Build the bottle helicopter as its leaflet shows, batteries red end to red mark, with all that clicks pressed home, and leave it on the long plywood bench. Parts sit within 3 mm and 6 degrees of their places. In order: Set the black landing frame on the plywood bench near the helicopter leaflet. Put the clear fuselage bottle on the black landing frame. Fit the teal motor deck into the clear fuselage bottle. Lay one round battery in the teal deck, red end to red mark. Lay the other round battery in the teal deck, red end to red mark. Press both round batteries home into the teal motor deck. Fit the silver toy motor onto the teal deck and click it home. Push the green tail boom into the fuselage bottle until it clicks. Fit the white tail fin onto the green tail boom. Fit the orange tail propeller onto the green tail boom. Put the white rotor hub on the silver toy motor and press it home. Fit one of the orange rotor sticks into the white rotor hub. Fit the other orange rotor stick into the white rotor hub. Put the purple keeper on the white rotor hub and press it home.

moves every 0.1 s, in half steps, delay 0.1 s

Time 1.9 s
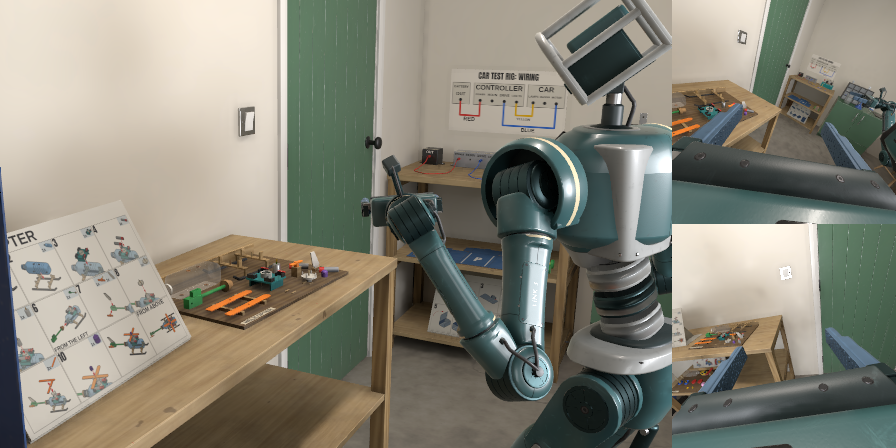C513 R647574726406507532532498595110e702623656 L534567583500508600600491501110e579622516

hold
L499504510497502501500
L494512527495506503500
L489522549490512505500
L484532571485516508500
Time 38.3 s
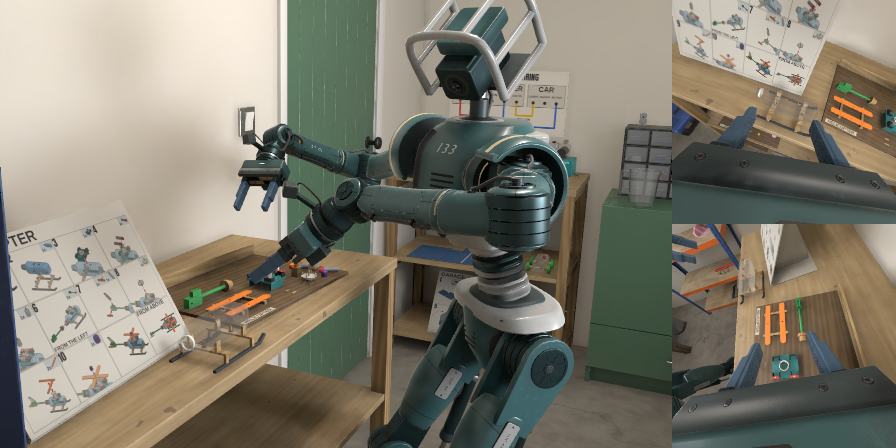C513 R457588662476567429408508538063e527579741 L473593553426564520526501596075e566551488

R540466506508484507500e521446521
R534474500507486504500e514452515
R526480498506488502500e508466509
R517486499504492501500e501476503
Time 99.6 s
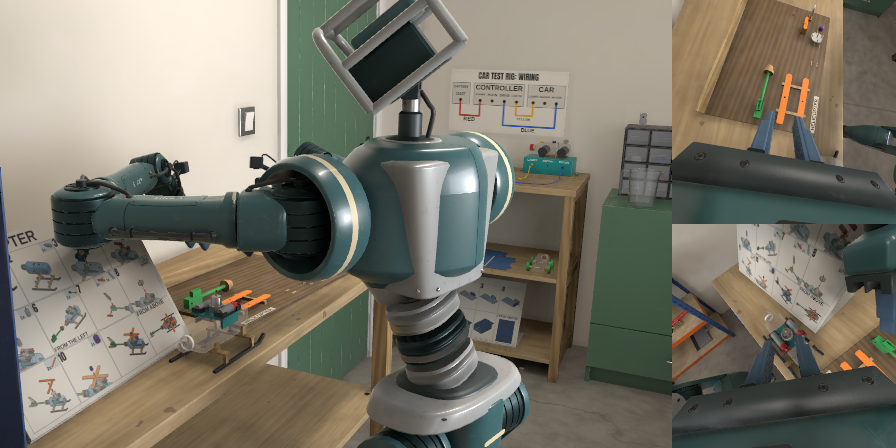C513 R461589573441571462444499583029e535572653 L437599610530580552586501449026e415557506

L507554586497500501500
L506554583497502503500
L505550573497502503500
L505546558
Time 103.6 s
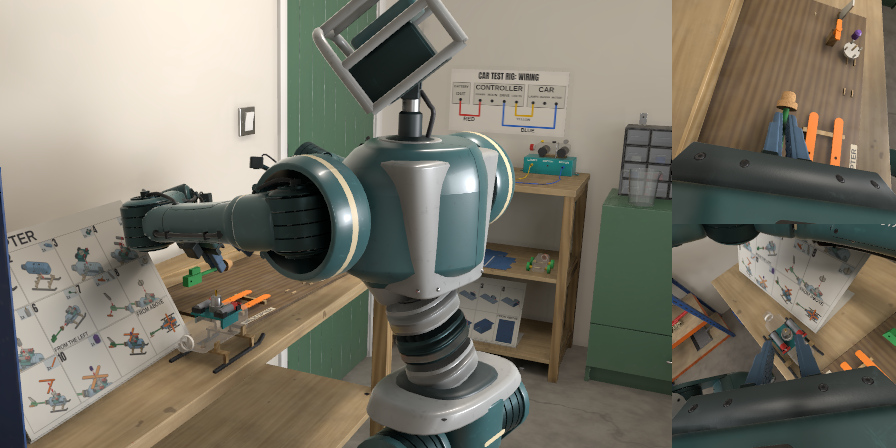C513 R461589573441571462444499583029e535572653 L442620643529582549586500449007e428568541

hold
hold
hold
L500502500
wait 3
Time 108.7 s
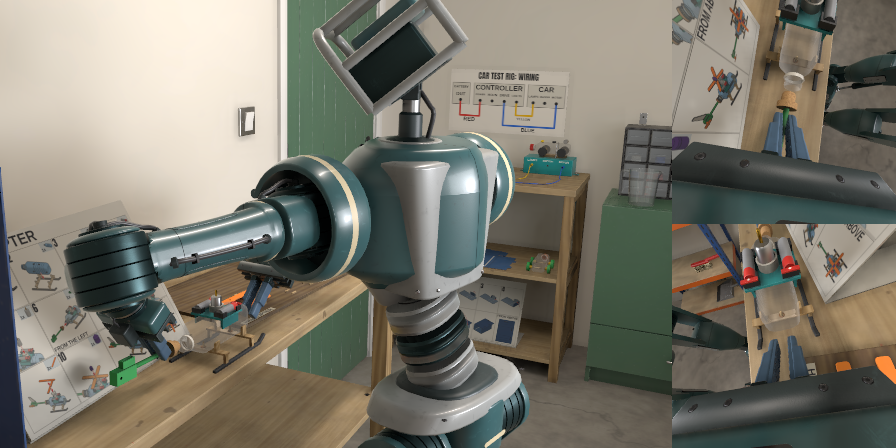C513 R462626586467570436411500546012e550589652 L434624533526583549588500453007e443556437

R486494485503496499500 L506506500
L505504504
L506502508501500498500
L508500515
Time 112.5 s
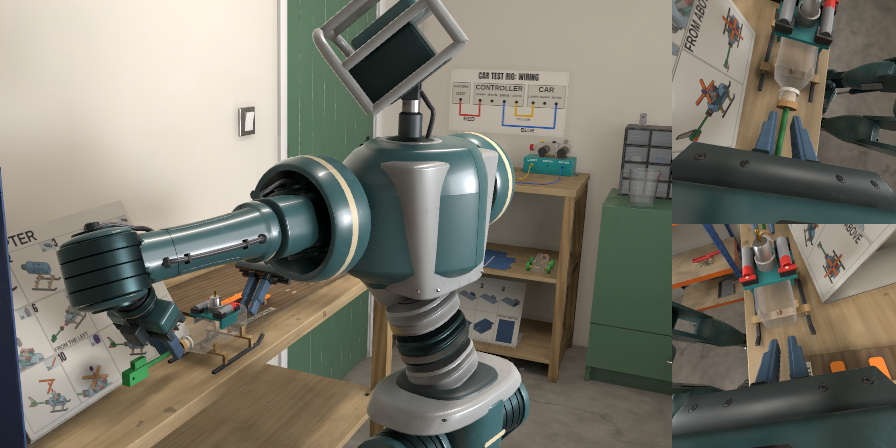C513 R462626588469571436410500544012e548588652 L437625537527582550589499454020e441557440

hold
R508490509500510500500 L500482500
R517476518500520500500 L499464502
R527458529500532500500 L502448515502500501500
R532448537500542500500 L502442534503498499500
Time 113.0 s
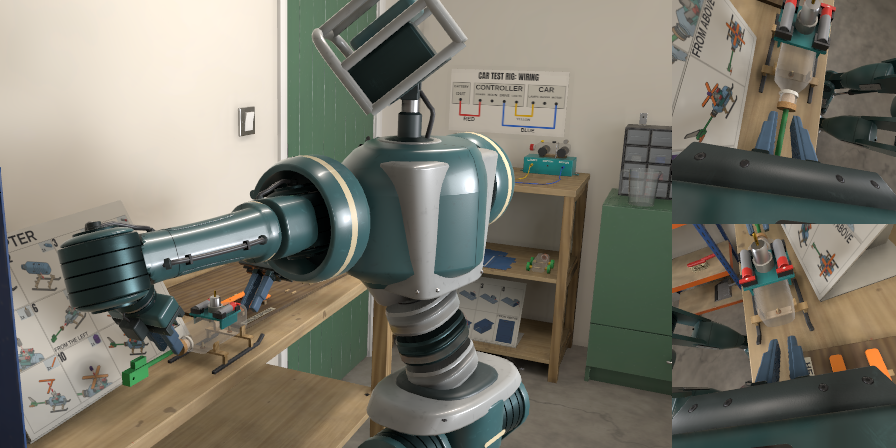C513 R463623590465571439413500550012e552587654 L437621537527582550589499454020e442556439

R536444540500544500500 L499448565503498497500
R532448537499540502500 L499460592505496497500
R525462529498532499500 L497466604505494497500
R517474518498522499500e530480505 L497466604504494499500e439496584
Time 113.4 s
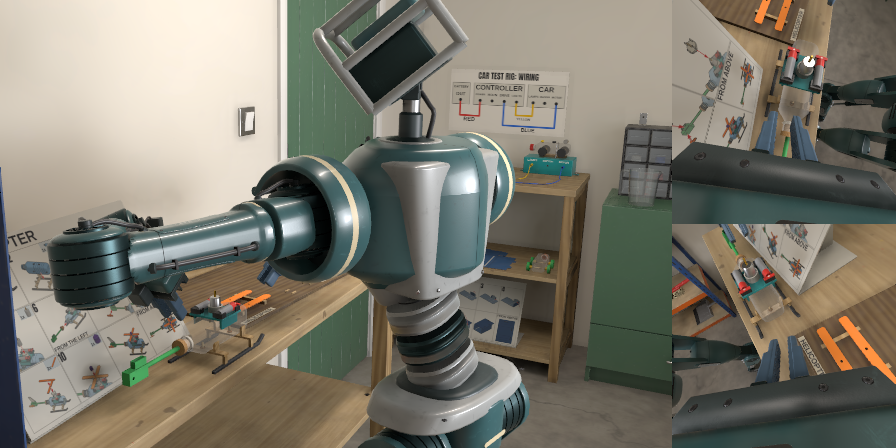C513 R470612598448571453433500574012e566580658 L437611550527581553590499456020e434558447

R508486509500510500500e513484504 L497466604506494500500e444486587
L495466603506494500500
L497468604505494497500
L497466604505494497500
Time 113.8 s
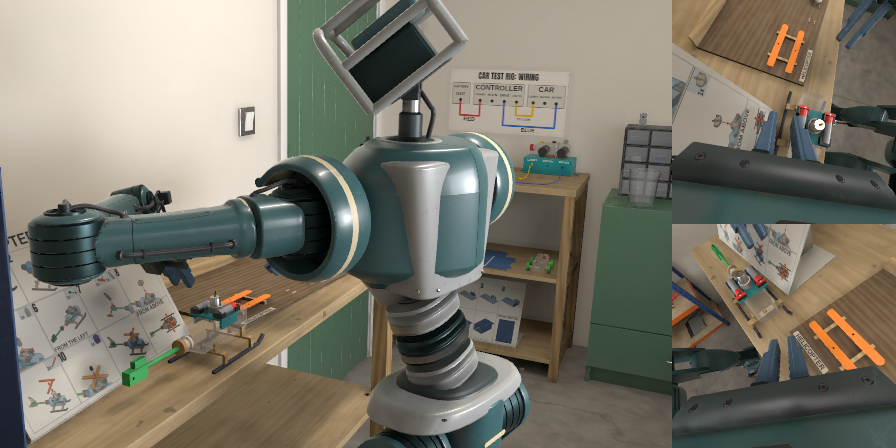C513 R473608601443571458441500580012e570577659 L436604572524579556591500460020e421557466

L497468604507494498500
L495468603507494498500
L495466603506494500500
L496466601504494499500
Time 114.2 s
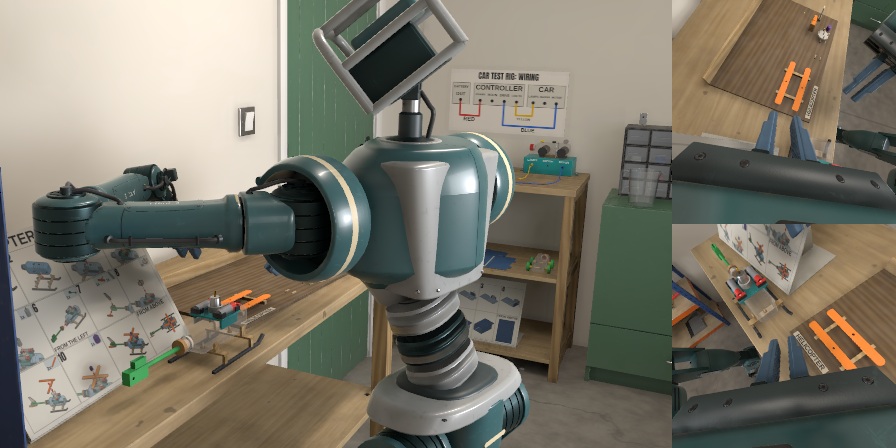C513 R473608601443571458440500580012e570577659 L435596595523576560593500464020e415555486

L498466602504494499500
L495468603507492498500e506484594
L495468603507492498500e512484590
L494468601506494500500e518484589
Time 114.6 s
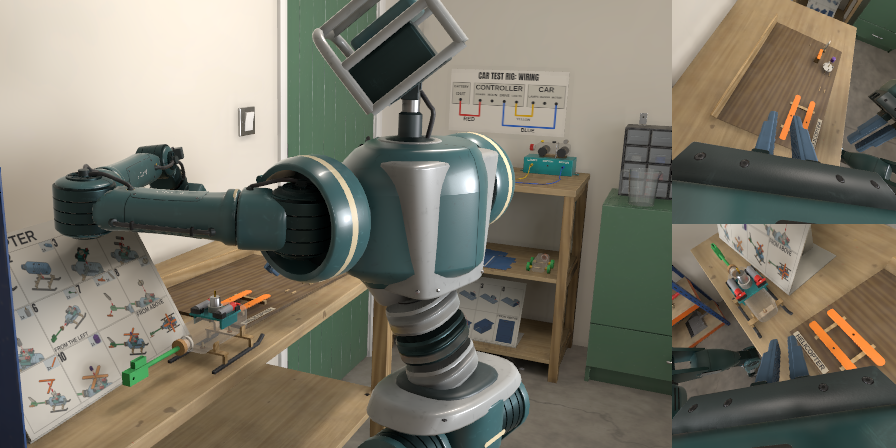C513 R473608601443571458440500580012e570577659 L435589617521574564595501468020e415553507

L495470591504494499500e522490584
L495476578504494499500e522496570
L495482557e519494552
L497488537
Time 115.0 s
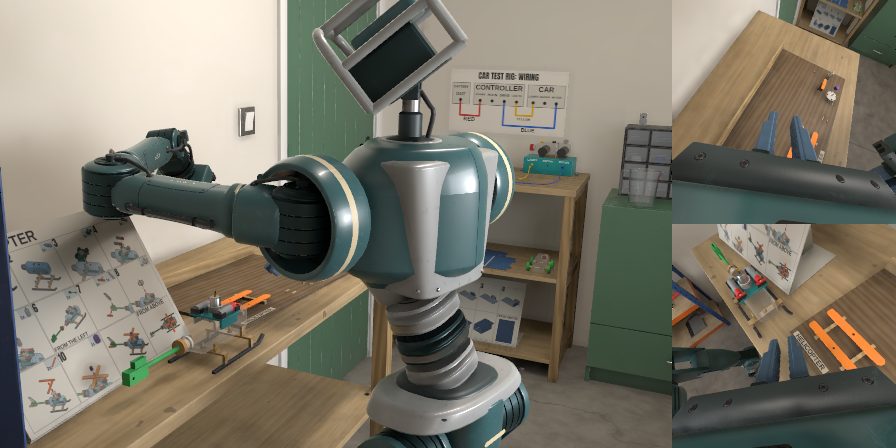C513 R473608601443571458440500580012e570576659 L434583637519572567596500472020e419550525

L499494518502498501500
hold
hold
hold
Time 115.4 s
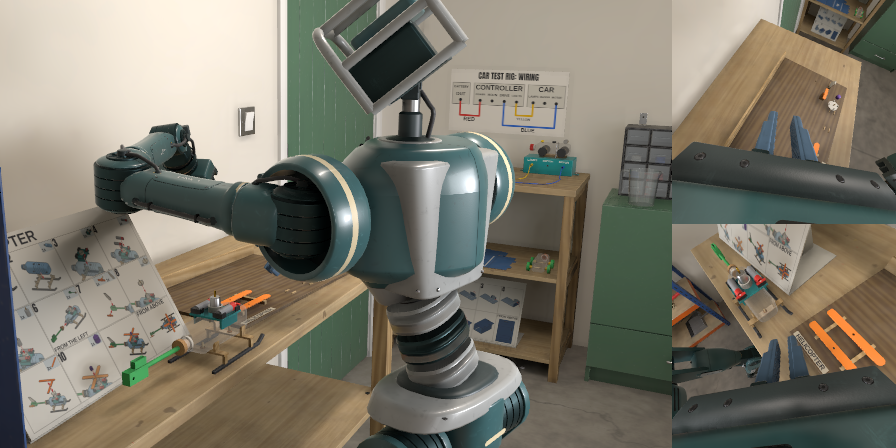C513 R473608601443571458440500580012e570577659 L434581643518571568596501473020e421549530

hold
B499496495
B498490487
B497482478
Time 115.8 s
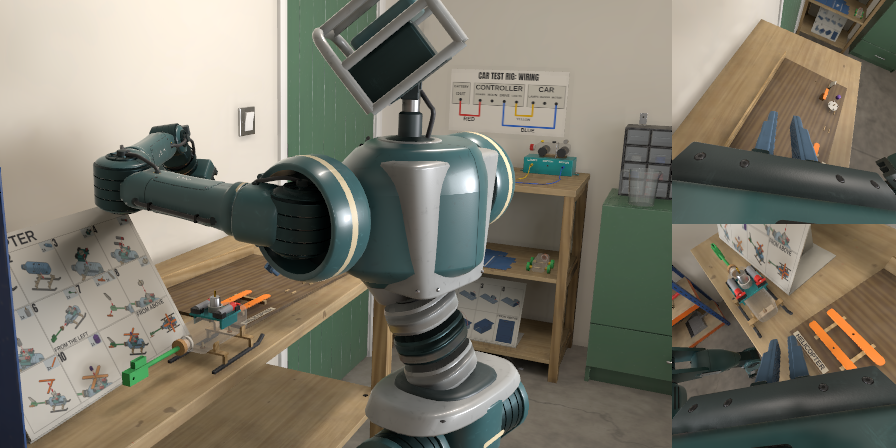C513 R473608601443571458441500581012e571577659 L434581643518571568596501473020e422549530

R503500503 B496476470
B494471464
B493468460
B493467459
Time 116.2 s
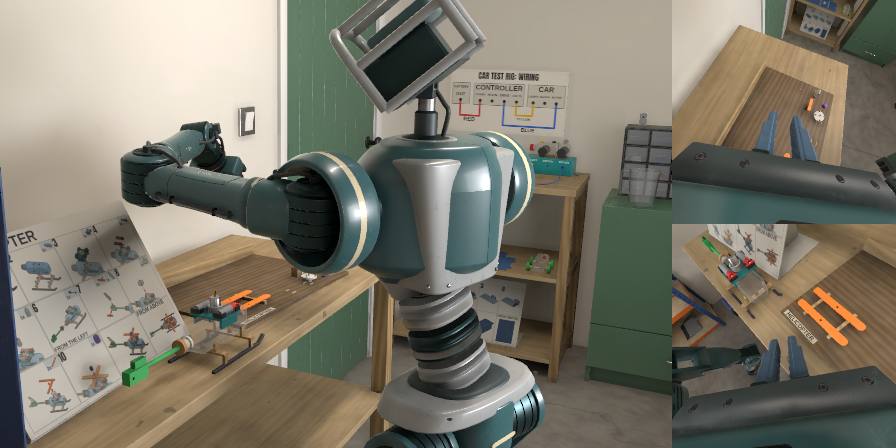C513 R487608613440571463448500585012e590576662 L452581657524571566594501465020e430550546

B494467459
B494469461
B494473465
B495478472
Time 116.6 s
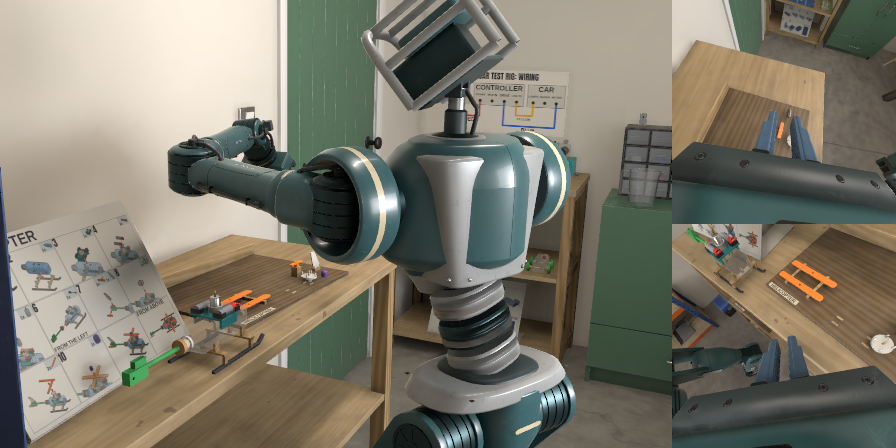C513 R509608627436571471459500591012e617576663 L480581676532571563589501454020e444550568

B497484480
B499491489
hold
hold
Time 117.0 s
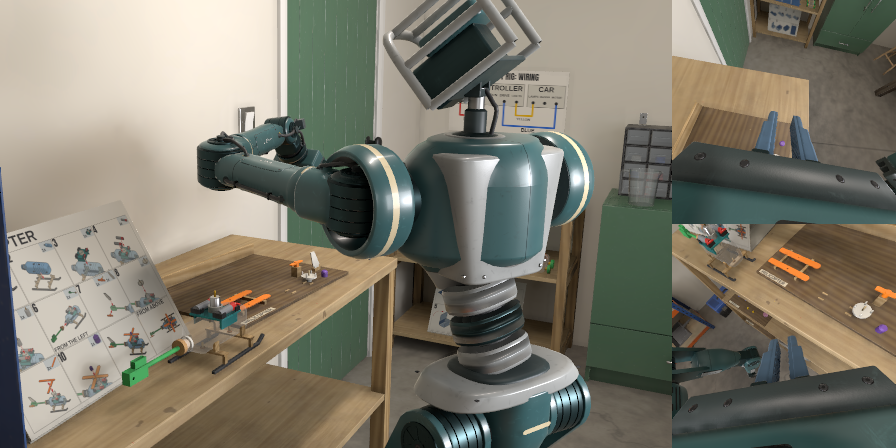C513 R522608633434571475465500594012e631577662 L495581684536571561585501448020e452549579

hold
hold
hold
L500516500500500500503
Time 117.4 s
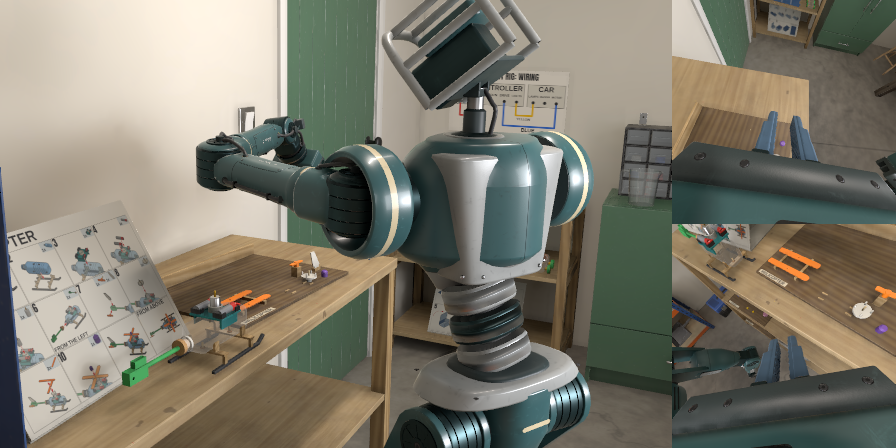C513 R521608633434571475465500593012e631577662 L495581684536571561585501448020e452549578

L500532500
L499554502
L499570502
L501584503
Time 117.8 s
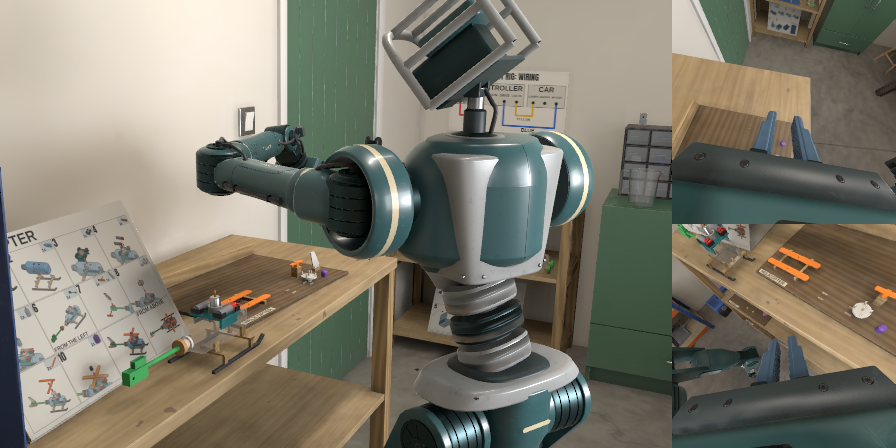C513 R521608633434571475465500594012e631577662 L495588684536571561585501448023e452553578

L501590503
L502584501
L500570500
L500550500
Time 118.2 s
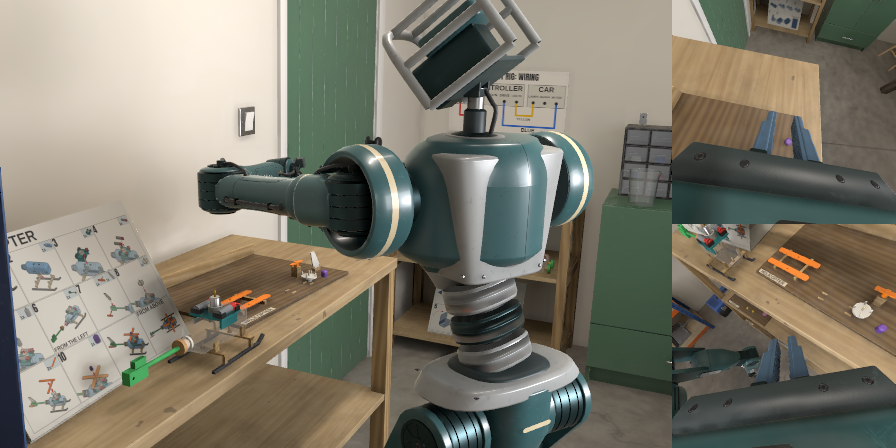C513 R521608633434571475465500594012e631577662 L495606684536571561585501448023e452562579

L500534500
L500516500
hold
hold
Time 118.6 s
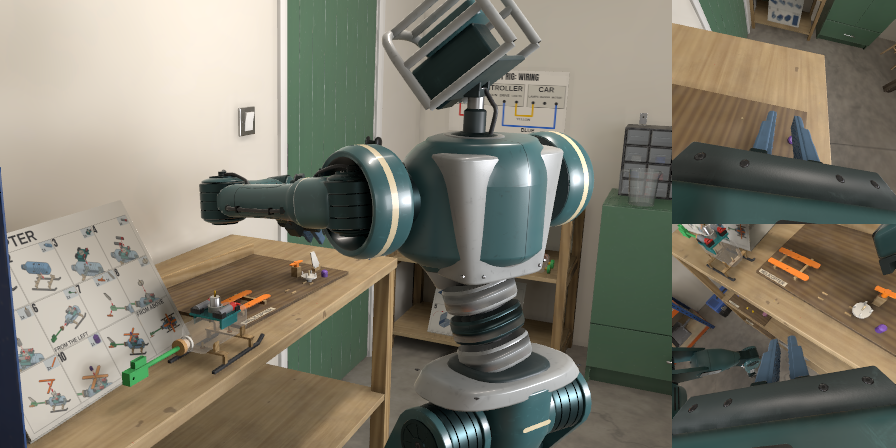C513 R521608633434571475465500594012e631577662 L495614684536571561585501448023e453566579

hold
L500500500
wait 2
L491504501498492499500
L485508502498486499500
L480508502501484498500
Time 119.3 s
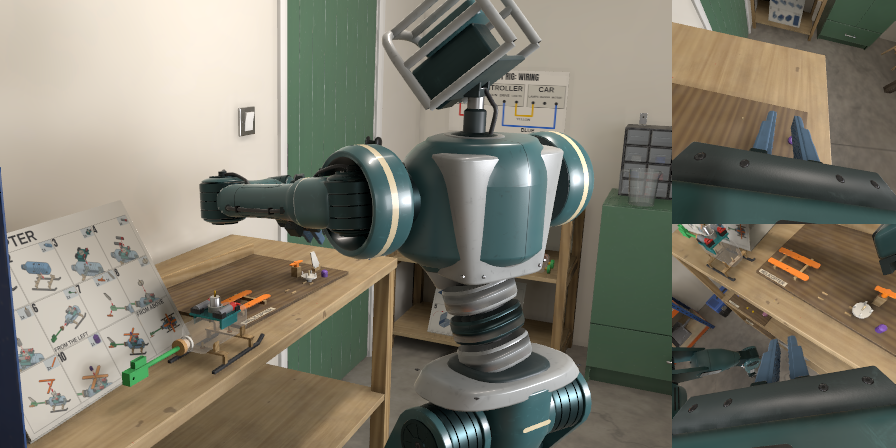C513 R521608633434571475465500594012e631577662 L495614684535571561586501450023e453566579

L483508501501486498500
L489504501
hold
hold
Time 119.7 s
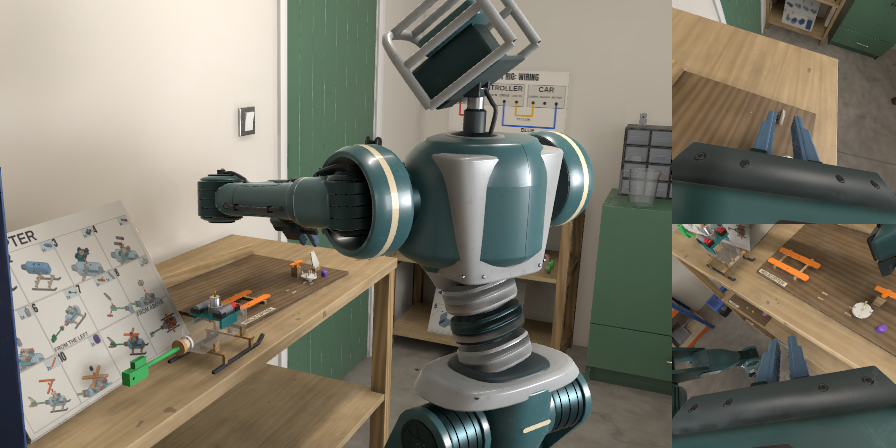C513 R521608633434571475465500594012e631577662 L491616685530571564591500458023e452565578

hold
hold
L500502500500506500500
L501502503499512502500
L501500503500514500500
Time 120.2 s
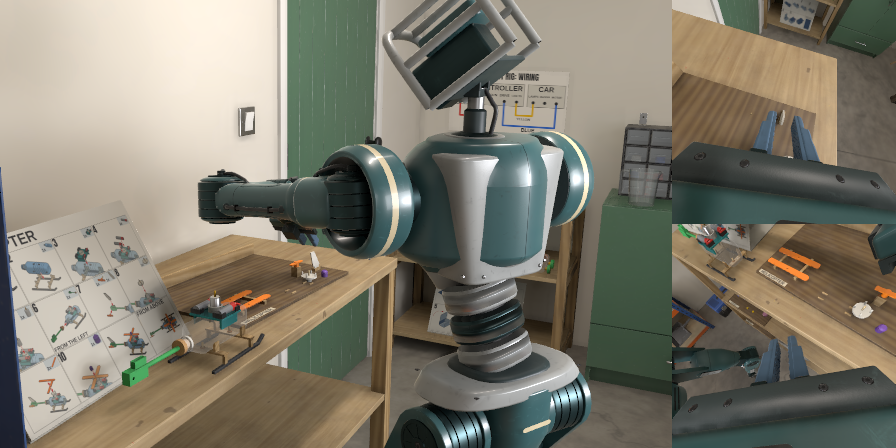C513 R521608633434571475465500594012e631577662 L491616685532571563589500455023e452566578

L504498501500514500500
hold
hold
hold
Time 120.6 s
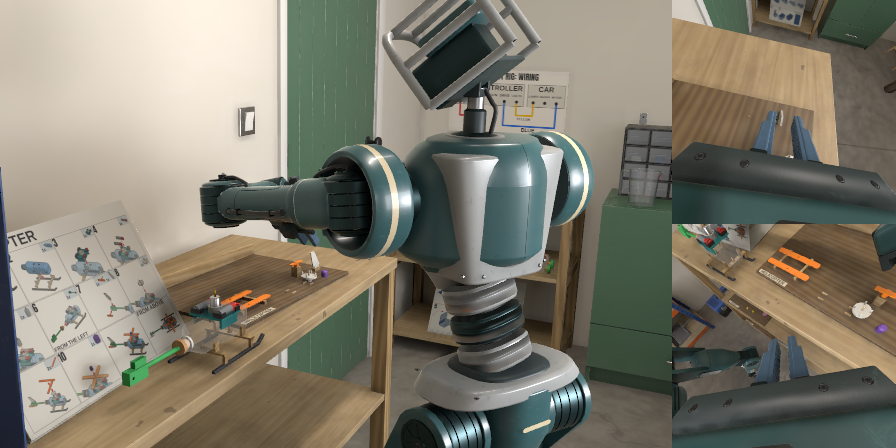C513 R521608633434571475465500594012e631577662 L492616685536571560586500449023e453568579

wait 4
L497502501
hold
hold
hold
L504510508
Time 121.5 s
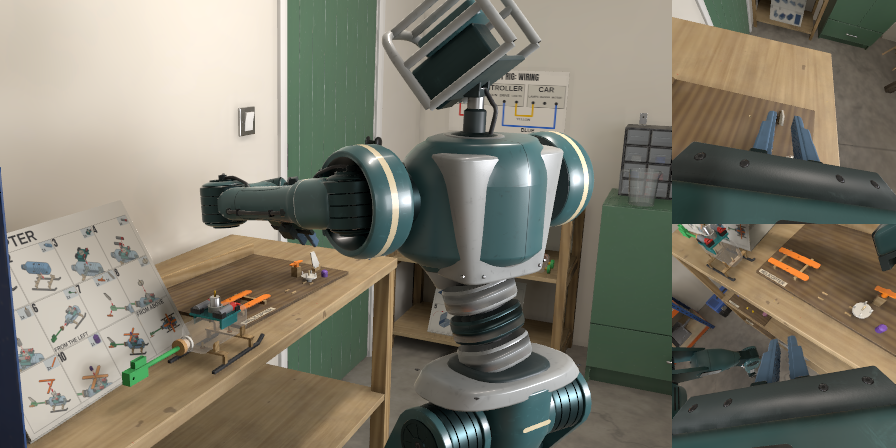C513 R521608633434571475465500594012e631577662 L492616685536571560586500449023e454568579

L510520516
L514530523500502500500
L515536526
L511536518
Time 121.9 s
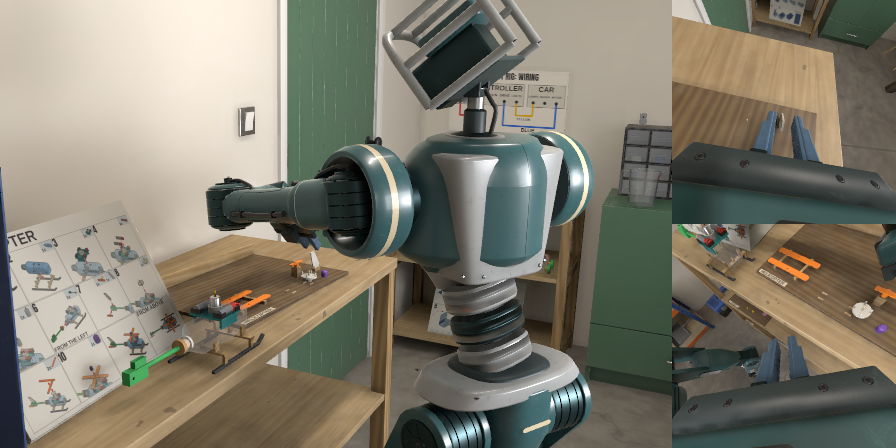C513 R521608633434571475465500594012e631577662 L493619688537571560585500448023e457570582

L505532510
L501528504
L500522500
L500512500
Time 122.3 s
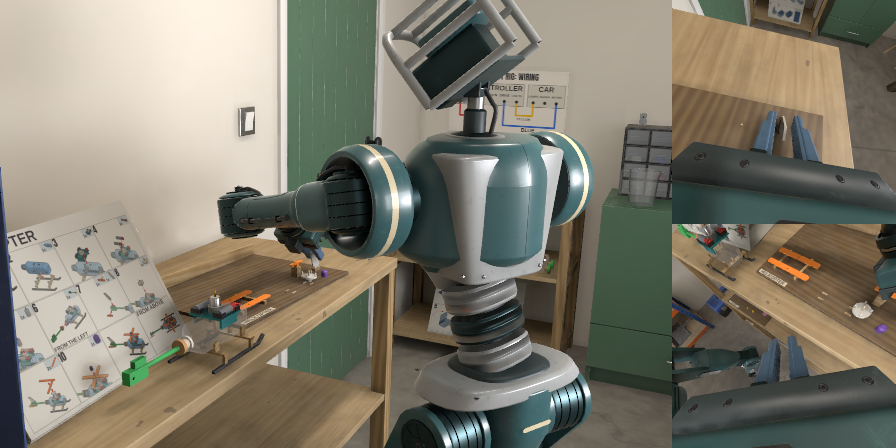C513 R521608633434571475465500594012e631577662 L495627691537571560585500448023e461575585

L500504500
L500500500
L500500500500500500495
hold
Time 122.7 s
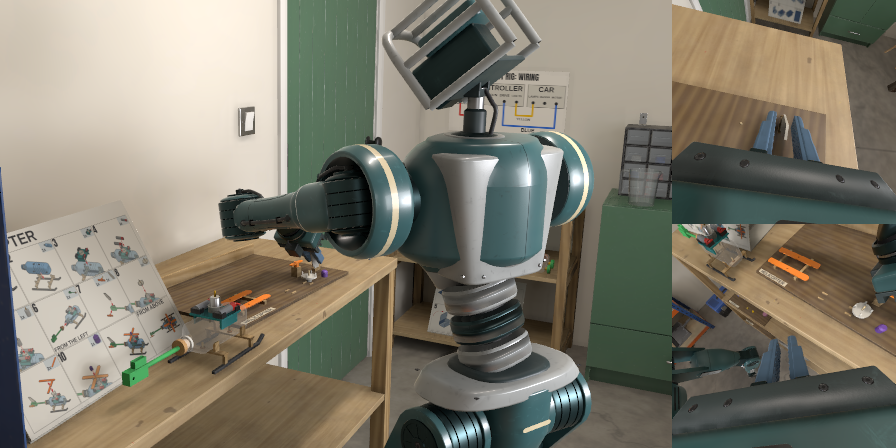C513 R521608633434571475465500594012e631577662 L495628691537571560585500448023e461576585

L500500500500500500495
hold
L500500500500500500496
hold
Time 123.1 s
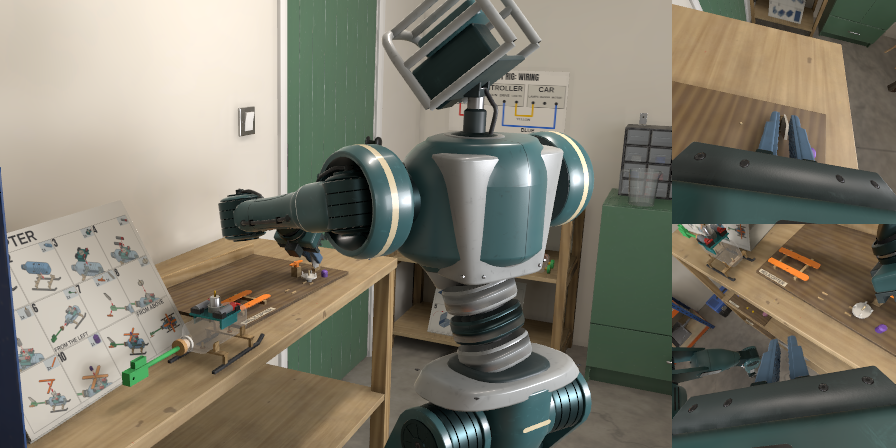C513 R521608633434571475465500594012e631577662 L495628691537571560585500448014e461576585

L500500500500500500497
hold
L500500500500500500497
hold
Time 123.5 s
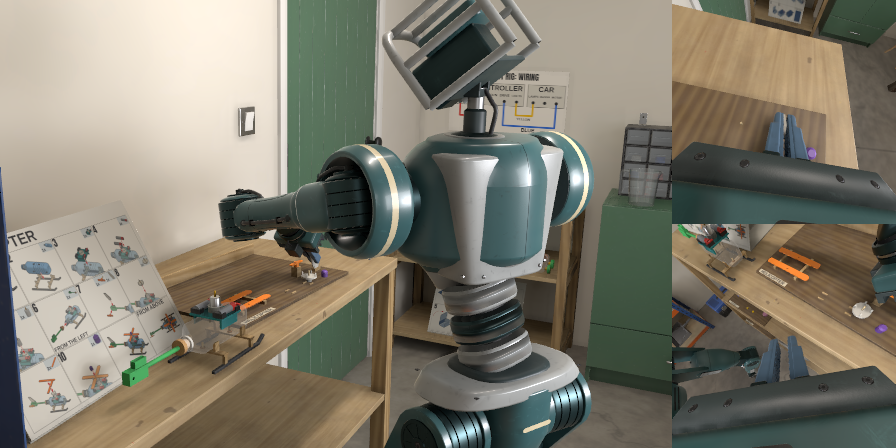C513 R521608633434571475465500594012e631577662 L495628691537571560585500448004e461576585

hold
hold
R500486500 L500486500
R500470500 L500468500500500500505
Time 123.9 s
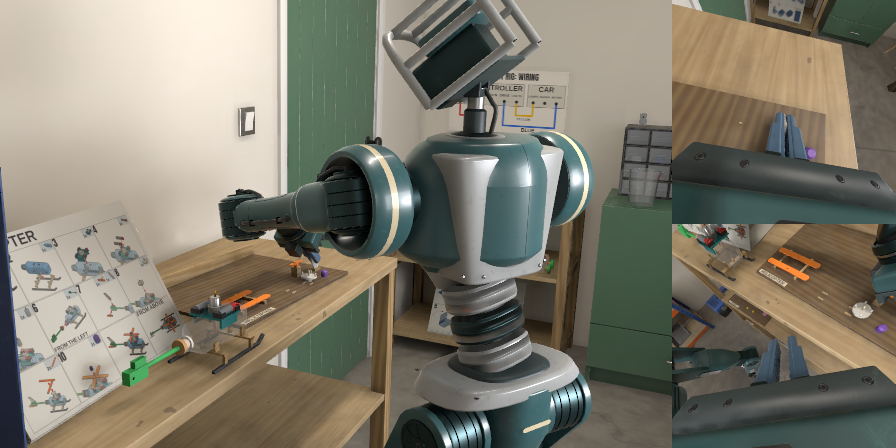C513 R521608633434571475465500594012e631577662 L495628691537571560585500448002e461576585

R500452500 L500448500
R501440498 L500436500
R501436498 L500420500
R500442500 L502412501e489450496
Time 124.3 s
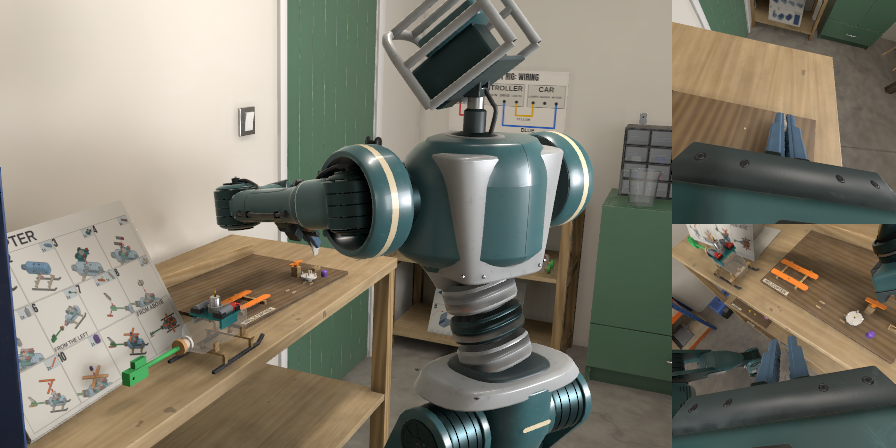C513 R521597633434571475465500593012e630573663 L495616691537571560585500448003e459570584

R500456500 L502408501e492446500
R500470500 L502410501e496452501
R500484500 L500420500e497458501
L500436500e499466497
